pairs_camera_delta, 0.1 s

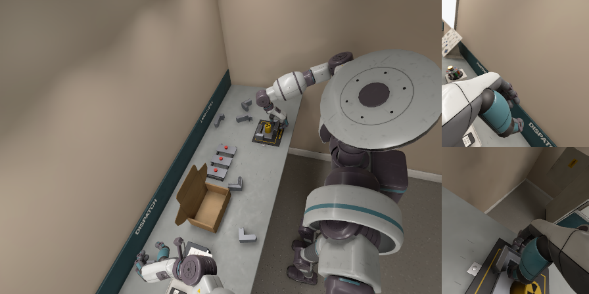R 381 -149 1539, 6 60 80, 93 26 -26, 35, tips 21 30 153, 34 86 155, 9 86 154. L -255 385 839, -40 -13 91, 79 -55 27, 36, tips 21 -30 153, 33 -86 154, 9 -86 154. Base. Camera 1204, -17 -61 -77

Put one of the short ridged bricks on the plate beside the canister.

R: position x=+0 y=-1 z=+0 rotation rx=+0.2 ry=+0.1 rz=+0.6 grip=-1 thumb thumb_x=+0 thumb_y=+0 thumb_z=+0 index index_x=+0 index_y=+0 index_z=+0 middle middle_x=+0 middle_y=+0 middle_z=+0 | L: position x=+0 y=+0 z=+0 grip=-1 thumb thumb_x=+0 thumb_y=+0 thumb_z=+0 index index_x=+0 index_y=+0 index_z=+0 middle middle_x=+0 middle_y=+0 middle_z=+0 | base forward=+0 left=+0 turn_left=+0.0
